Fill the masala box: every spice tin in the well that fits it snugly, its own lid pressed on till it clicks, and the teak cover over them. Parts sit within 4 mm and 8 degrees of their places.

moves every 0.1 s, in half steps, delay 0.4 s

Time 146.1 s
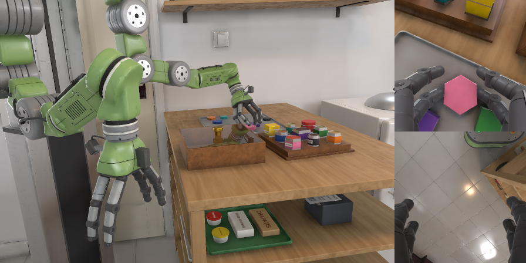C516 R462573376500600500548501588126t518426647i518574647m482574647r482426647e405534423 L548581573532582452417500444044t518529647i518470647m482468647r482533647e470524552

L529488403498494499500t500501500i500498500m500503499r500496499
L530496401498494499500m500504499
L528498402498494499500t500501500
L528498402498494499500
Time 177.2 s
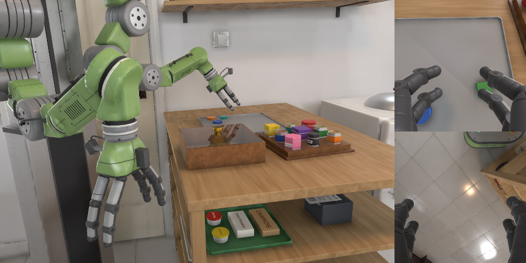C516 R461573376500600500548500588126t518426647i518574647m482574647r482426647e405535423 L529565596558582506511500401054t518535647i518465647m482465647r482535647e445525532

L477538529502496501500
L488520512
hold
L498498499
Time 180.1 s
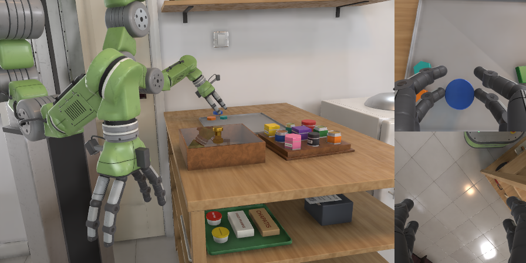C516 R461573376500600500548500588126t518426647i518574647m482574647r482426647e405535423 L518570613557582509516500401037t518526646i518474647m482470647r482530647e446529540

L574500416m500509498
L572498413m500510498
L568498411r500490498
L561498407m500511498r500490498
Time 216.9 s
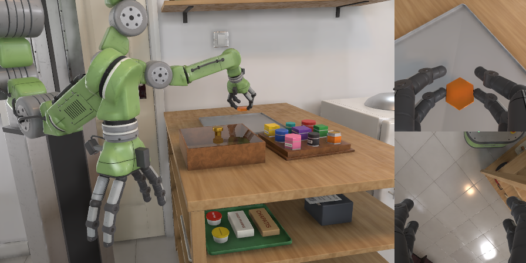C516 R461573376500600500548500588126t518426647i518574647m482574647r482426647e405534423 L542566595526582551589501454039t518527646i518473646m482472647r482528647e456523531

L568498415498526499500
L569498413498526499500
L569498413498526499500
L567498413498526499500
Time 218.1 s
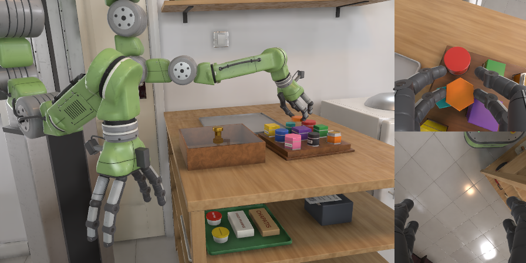C516 R461573376500600500548500588126t518426647i518574647m482574647r482426647e405534423 L591566535550582529549501413039t518527646i518473646m482472647r482528647e481519521

L547508440499518497500
L531508459499514497500r500494498
L513504482m500506498
L500500496
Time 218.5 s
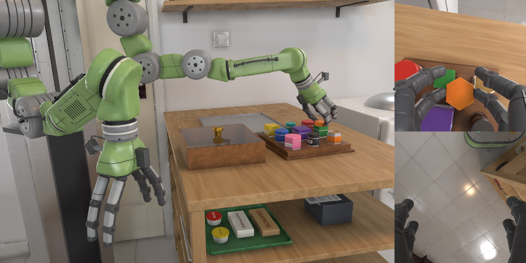C516 R461573376500600500548500588126t518426647i518574647m482574647r482426647e405534423 L605566517554582519532501405039t518527646i518473646m482472647r482528647e493514516

hold
hold
hold
L500510500
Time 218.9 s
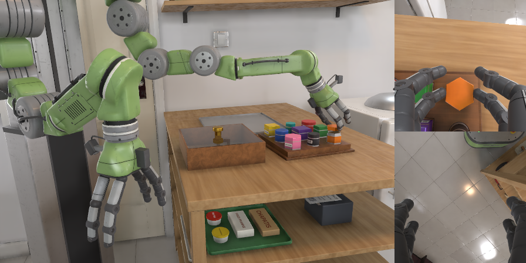C516 R461573376500600500548500588126t518426647i518574647m482574647r482426647e405534423 L612568509556582514524500403039t518527646i518473646m482472647r482527647e500511513

L502520501
L499524502500502500500m500507498
L497518501t500503500i500497500m500503499r500497499
L497510501500500500500t500509500i500491500m500497499r500504499
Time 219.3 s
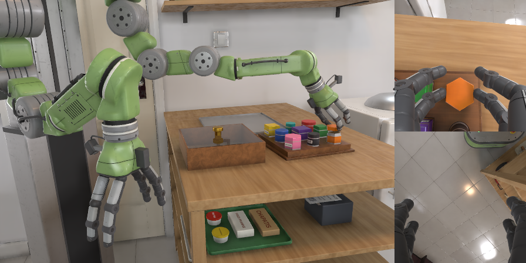C516 R461573376500600500548500588126t518426647i518574647m482574647r482426647e405534423 L611568509556582514524500403039t518527646i518473646m482472647r482527647e500512513

Lm500494500r500506499
Lm500493500r500507499
Lm500494500r500506500
Lm500496501r500504501
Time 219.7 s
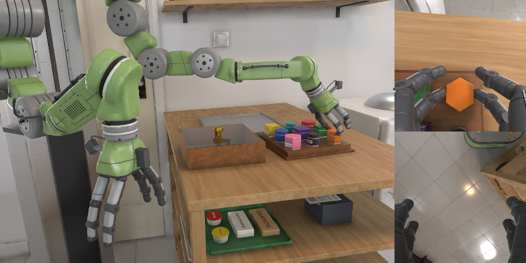C516 R461573376500600500548500588126t518426647i518574647m482574647r482426647e405534423 L612573509556582513523500403042t518529647i518471646m482472646r482528646e500513513

L496494500
L496484500
L496474498t500497500i500503500m500503500r500497500
L498472499t500492500i500508500m500509500r500492500
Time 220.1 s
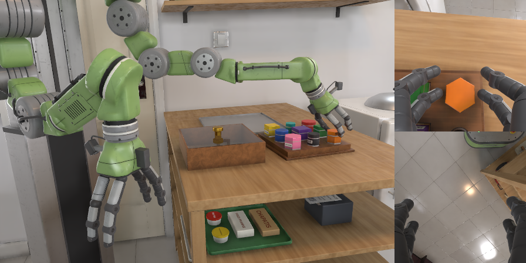C516 R461573376500600500548500588126t518426647i518574647m482574647r482426647e405534423 L612573509556582514523500403056t518536646i518464646m482465646r482535646e501513513

L497478501t500488500i500512500m500512500r500488500
L497486501t500488500i500512500m500512500r500488500
L497492501t500489500i500512500m500511500r500488500
Lt500495499i500507499m500508498r500493499
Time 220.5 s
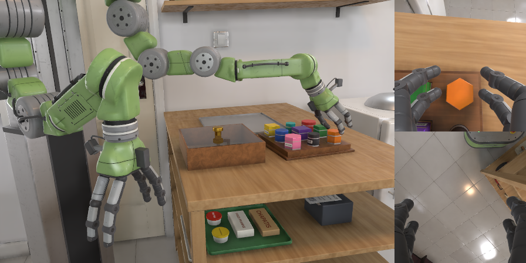C516 R461573376500600500548500588126t518426647i518574647m482574647r482426647e405534423 L612570509556582513523500403053t518535646i518465646m482465647r482535646e500512513

Lt500483494i500524491m500525490r500476491
Lt500499500i500502500m500502500r500498500
Lt500491497i500513496m500512496r500487496
Lt500507503i500491504m500490504r500509504
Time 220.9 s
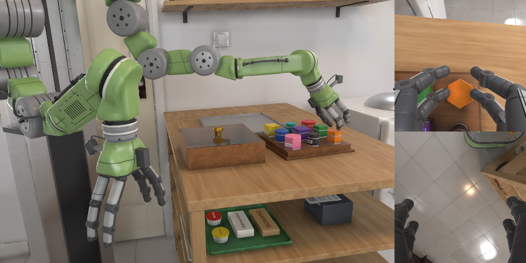C516 R461573376500600500548500588126t518426647i518574647m482574647r482426647e405534423 L612568509556582513523500403025t518520647i518479646m482479647r482522647e500511513

Lm500492503
L498500499
L498510499
L496518498
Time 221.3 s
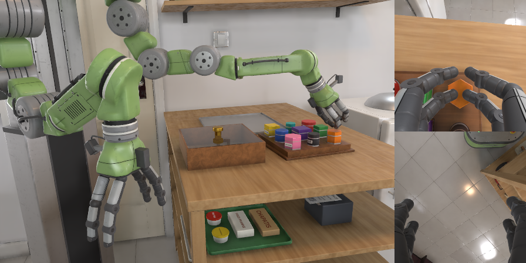C516 R461573376500600500548500588126t518426647i518574647m482574647r482426647e405534423 L612568509556582514523500403008t518513644i518489644m482490644r482511644e500511513

L496522500
L496528500
L495536502r500501501
L495544502
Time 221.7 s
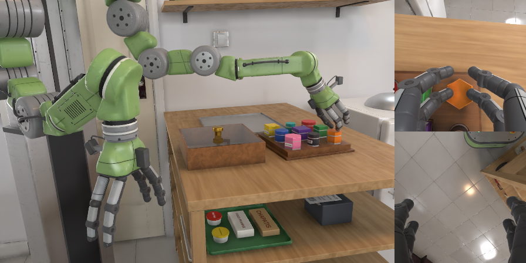C516 R461573376500600500548500588126t518426647i518574647m482574647r482426647e405534423 L612569509556582513523500403019t518518646i518483646m482482646r482517646e501511513

L495544502r500502502
hold
hold
R504494502 L495538502m500501502
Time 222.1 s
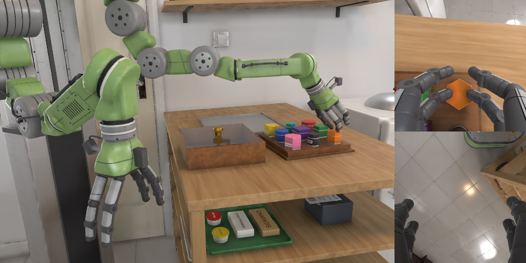C516 R461573376500600500548500588126t518426647i518574647m482574647r482426647e405534423 L612570509557581513523500403019t518518646i518483646m482482646r482517646e501512513

R504482502e498484499 L495526502e495518502
R504476502e500478500 L494516504r500503502e495514502
R503480504e500482500 L496512503r500503502e495500502
R501484503e500486500 L495506502r500503502e497492501
R497484501e498484499 L495500502r500503502e497492501
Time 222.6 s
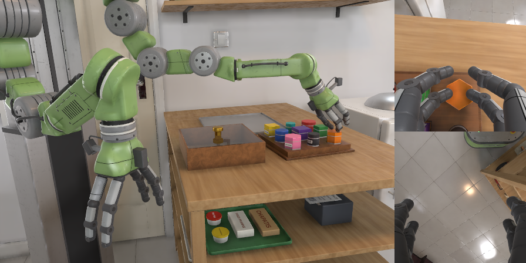C516 R461573376500600500548500588126t518426647i518574647m482574647r482426647e405533423 L612570509557581514523500403019t518518646i518483646m482481646r482517646e501512512

R497486501e498486499 L497496501e497490501
R497488501e500488500 L496492500m500499501r500503501e500488500
R497486501e501488498 L496486500m500499499e500486500
R497484501e501486498 L497482501r500500499e500486500
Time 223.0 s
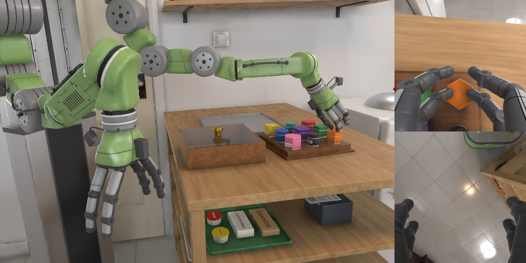C516 R461568376500600500548500588126t518426647i518574647m482574647r482426647e405530423 L612569509556582514523500403019t518518646i518483646m482483647r482517647e501512513

R498486499e501486498 L497484501m500500499r500498498e502486501
R498486499e501486498 L497484501e503484499
R498484499e501488498 L497484501e503484499
R497484501e501488498 L498484499e501486498
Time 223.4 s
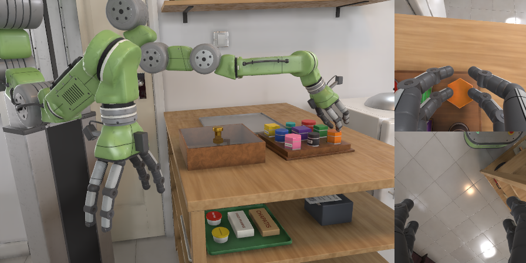C516 R461566376500600500548500588126t518426647i518574647m482574647r482426647e405527423 L612568509556582513523500403019t518518646i518483646m482482648r482520648e500510513

R497486501e501488498 L497486501e501486498
R497488501e501488498 L497484501e501486498
R498488499e501488498 L497486501e503486499
R498488499e501488498 L496486498e503486499
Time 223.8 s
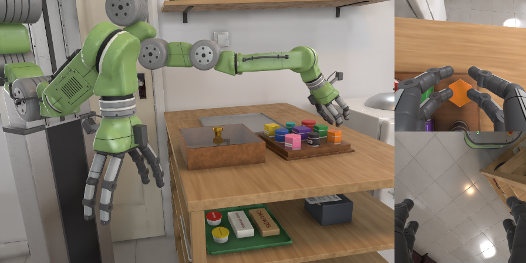C516 R461563376500600500548500588126t518426647i518574647m482574647r482426647e405523423 L612565509556582513523500403019t518518646i518483646m482482646r482518646e500507513

Re501492498 Le503488499
Re501496498 Le503492499
Re500500500 Le503494499
Re501500498 Le503494499
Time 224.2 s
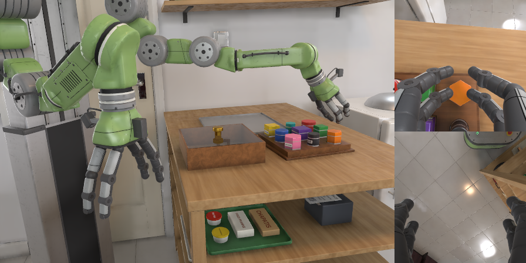C516 R461560376500600500548500588126t518426647i518574647m482574647r482426647e405521423 L612562509556582513523500403019t518518646i518483646m482482646r482518646e500504513

hold
B499502500
L497498501 B493510500
R496498503 B484523500
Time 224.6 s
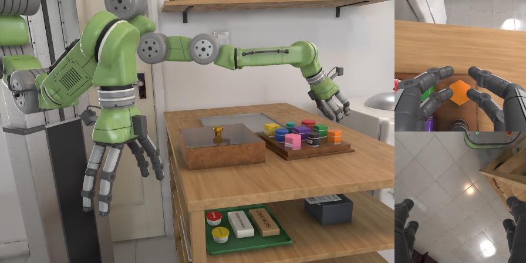C516 R461559376500600500548500588126t518426647i518574647m482574647r482426647e405519423 L612561509556582513523500403019t518518646i518483646m482482646r482518646e500502513

B476535500
B471543500
B469546500
B470545500
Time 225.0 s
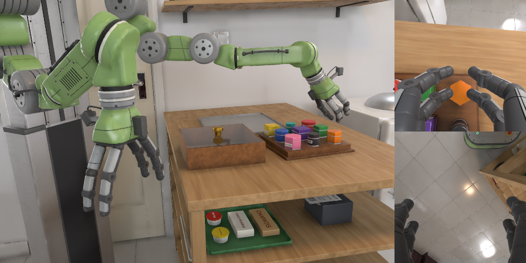C516 R461559377500600500548500588126t518426647i518574647m482574647r482426647e405519425 L612561510556582514523501403019t518518646i518483646m482482646r482518646e500502514

B474538500
B481527499
B490514499
Li500499500
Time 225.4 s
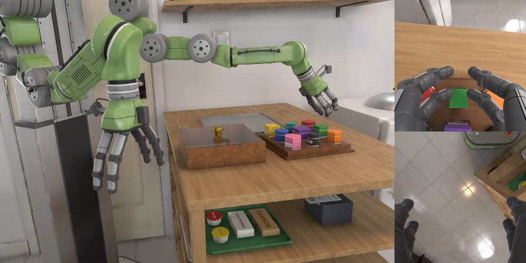C516 R459559399500600499548501588126t518426647i518574647m482574647r482426647e402519446 L610561532556582513523500403019t518518646i518483646m482482646r482518646e498502535

hold
hold
hold
hold
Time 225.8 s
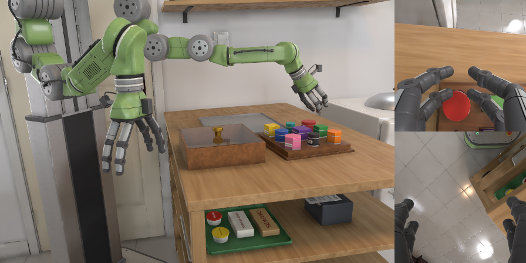C516 R458558414500600499548501587126t518426647i518574647m482574647r482426647e402520460 L609561547556582513523499403019t518518646i518483646m482482646r482518646e497502549

hold
hold
hold
hold
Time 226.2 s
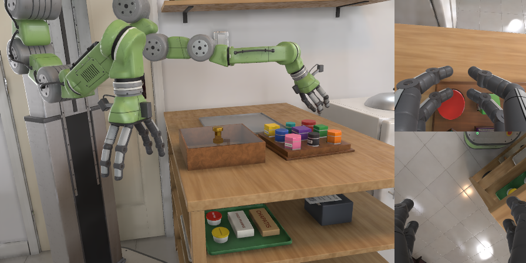C516 R458560411500600500548500588126t518426647i518574647m482574647r482426647e401519460 L609561544556582514523501403020t518518646i518482646m482482646r482518646e497502549

L495496496t500501500i500499500m500499500r500501500e500486500
L478490494498508504500t500507500i500493500m500493500r500507500e488492503
L458484491499516506500t500512500i500488500m500488500r500512500
L432486485499524511500t500510500
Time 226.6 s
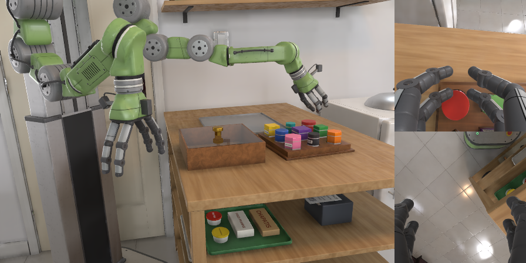C516 R458559413500600500548501588126t518426647i518574647m482574647r482426647e401519460 L608561546556582513523500403020t518518646i518482646m482482646r482518646e497502550

L417488475497530514500
L408492471498534517500
L404494469500536518500
L405496467502538519500
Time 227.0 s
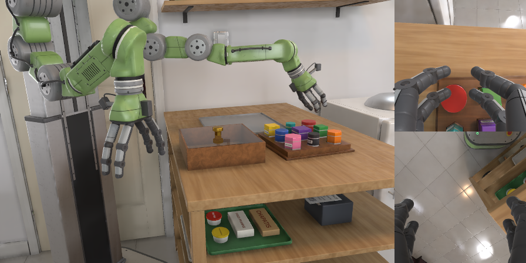C516 R458559413499600500548500587126t518426647i518574647m482574647r482426647e401519460 L605560544555583510518500402032t518525647i518476646m482477647r482523646e494502550

L405496467502538519500
L404498469502536519500
L404498469504536520500
L402498468506536519500
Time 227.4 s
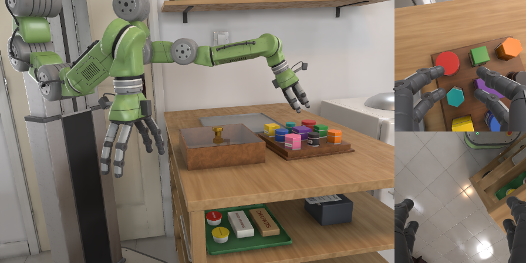C516 R458559413500600500548500587126t518426647i518574647m482574647r482426647e401519460 L586558538546589497494500400044t518530647i518470646m482470647r482530646e480505552

L402498468507536517500
L400498467507538517500
L401498465509538518500
L400498467510536516500
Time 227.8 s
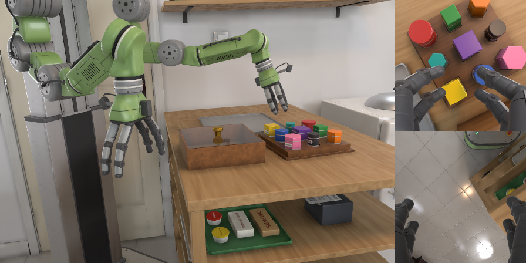C516 R458559413500600500548500588126t518426647i518574647m482574647r482426647e401519460 L565558531533594489467500405044t518530647i518470646m482470647r482530646e469505553

L400500467510536516500
L400502467513536515500
L400504467513536515500
L403508471512536512500
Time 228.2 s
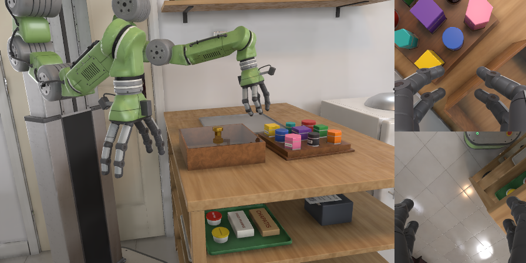C516 R458559413500600500548500588126t518426647i518574647m482574647r482426647e401519460 L545558524519597488443501418044t518530647i518470646m482470647r482530646e458505553

L408510471512534512500
L426510478511526510500
L450508484508518506500
L472506493
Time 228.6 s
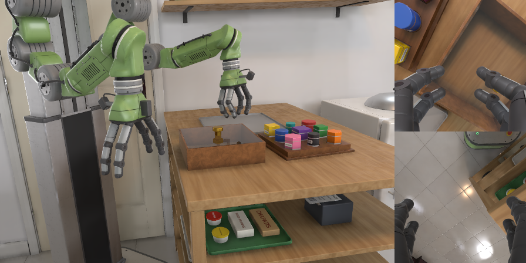C516 R458559413500600500548500588126t518426647i518574647m482574647r482426647e401519460 L524558517507599493424501435044t518530647i518470646m482470647r482530646e449509553

Le510546494
hold
hold
hold
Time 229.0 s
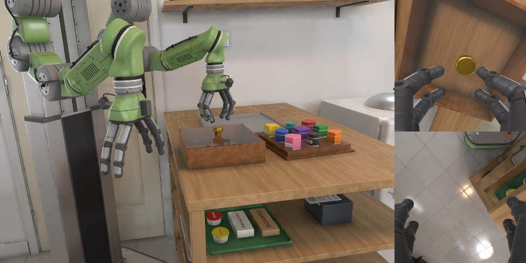C516 R458559413500600500548500588126t518426647i518574647m482574647r482426647e401519460 L508560512501600500413501451044t518530647i518470646m482470647r482530646e443510554

hold
L499500502
hold
hold
